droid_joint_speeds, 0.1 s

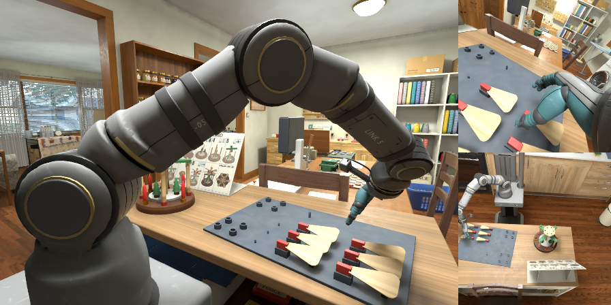R joints 54 48 17 76 38 45 -55, 539 -254 950, 4 40 -91, 100 -9 0, 71, tips 13 -1 104, 20 81 105, 5 84 105. Torso joints 578. Base. Camera -77 -289 1190, 83 53 -16, 54 -84 0

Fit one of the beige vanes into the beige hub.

[0.00, 0.23, -0.01, -0.20, 0.00, -0.02, -0.06, 0.39, 0.000, 0.035, -0.001, 0.000, -0.036, -0.001, 0.000, -0.036, 0.000, 0.000, 0.000, 0.000, 0.00]
